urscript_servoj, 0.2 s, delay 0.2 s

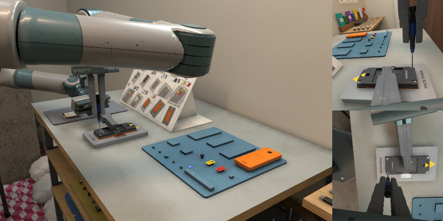R joints 79 50 -77 134 -92 98 -149, 441 -219 110, 0 0 -100, 80 -60 0, 12. L joints 61 16 -85 88 125 -37 109, 505 -216 40, -27 -90 -33, -96 29 0, 0. Torso joints 708. Base. Camera -183 -811 402, 82 47 -33, 50 -87 0
servoj([1.3853, 0.8654, -1.3479, 2.3465, -1.6067, 1.7142, -2.6085]) # right
rq_move(231) # right
servoj([1.0629, 0.2800, -1.4881, 1.5346, 2.1868, -0.6470, 1.9015]) # left
rq_move(255) # left
set_torso([0.708])
set_base([0.000, 0.000, 0.0000])

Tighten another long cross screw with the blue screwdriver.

servoj([1.3658, 0.8568, -1.3389, 2.3464, -1.6194, 1.7235, -1.5880]) # right
rq_move(255) # right
servoj([1.0608, 0.2784, -1.4877, 1.5302, 2.1871, -0.6490, 1.8984]) # left
set_torso([0.709])
set_base([0.000, 0.000, -0.0001])
